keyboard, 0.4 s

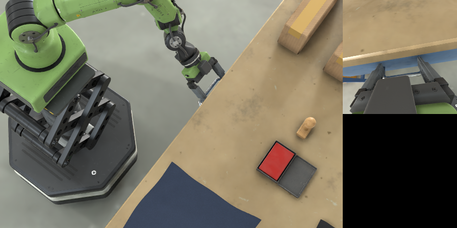R 182 1456 692, 61 65 -45, -59 -1 -81, 94. Camera 2208, 3 92 38, 100 -3 0

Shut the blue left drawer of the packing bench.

> a45 r26 w34
